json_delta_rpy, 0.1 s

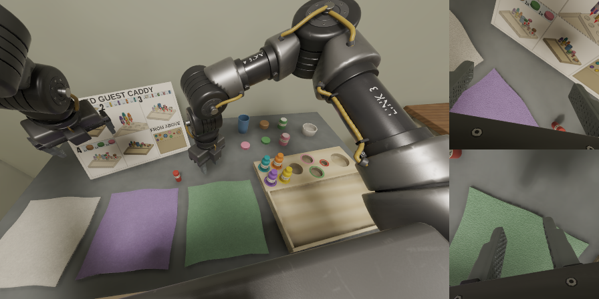R 444 -26 112, 2 1 -100, 59 -80 1, 43. L 482 285 264, 40 28 -87, 57 -82 0, 110. Base. Head -11 49. Camera 127 -15 555, 65 -13 -75, -20 -98 0

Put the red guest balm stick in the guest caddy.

{"right": {"position": {"x": 4.7, "y": 18.8, "z": -2.4}, "rotation": {"roll": -0.1, "pitch": 0.4, "yaw": -0.8}}}
